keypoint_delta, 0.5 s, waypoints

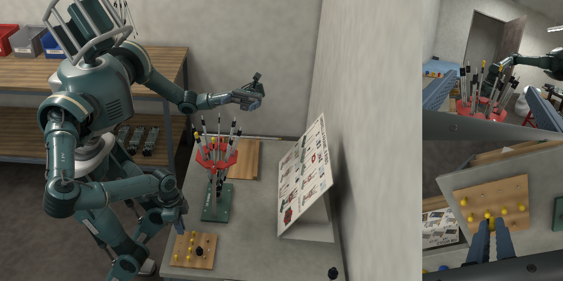R -117 1042 980, 19 98 -1, 12 -1 99, 10. L 79 805 1360, -42 -23 -88, -90 -1 43, 100. Base. Camera 1149, -1 58 82, 100 2 0

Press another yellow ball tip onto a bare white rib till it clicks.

R564309544485504530483501510 L500500500 B500500500
